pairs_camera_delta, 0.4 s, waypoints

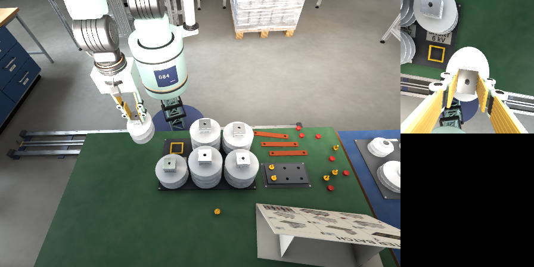R -257 -70 803, 4 56 83, -100 6 0, 37. Base. Camera 852, -6 -57 -82

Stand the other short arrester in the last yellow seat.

position x=+100 y=+1 z=-14 rotation rx=-0.7 ry=-0.6 rz=-3.3 grip=-7 | base forward=+0 left=-1 turn_left=+0.0
